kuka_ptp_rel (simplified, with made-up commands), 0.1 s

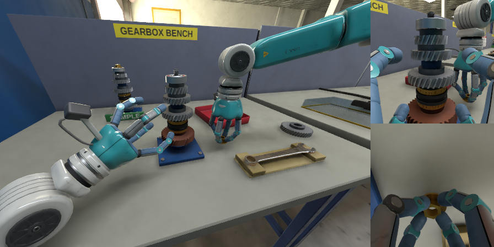R joints 63 68 -76 115 -101 75 35, 399 -293 40, 0 0 -100, -90 -43 0, 14, tips 0 -13 122, 17 0 124, 0 15 122, -19 0 124. L joints 30 20 -59 97 -143 -12 -48, 418 -92 137, 41 -88 25, -72 -14 68, 90, tips 0 52 123, 51 0 123, 0 -51 123, -51 0 123. Torso joints 437. Base. Camera 158 -41 258, 79 -40 -46, -45 -89 0

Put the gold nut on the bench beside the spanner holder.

R: PTP_REL {A1 -0.51, A2 -0.49, A3 -0.30, A4 -0.58, A5 -0.65, A6 -0.49, A7 -0.09}
R: GRIP(0.0)
L: GRIP(89.9)
